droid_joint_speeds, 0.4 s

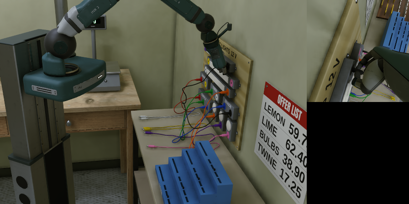R joints -39 41 83 32 118, 571 450 378, 11 77 -62, 36 -61 -70, 0, tips 15 36 106, 19 56 108, 6 45 62. Torso joints 901. Base. Camera 879 -1002 854, -37 83 -41, 91 41 2

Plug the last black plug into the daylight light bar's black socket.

[0.00, -0.04, 0.09, -0.05, 0.00, 1.00, -0.007, -0.017, 0.014, -0.006, 0.019, 0.020, 0.000, 0.000, 0.000, 0.000, 0.000, 0.000, 0.000]
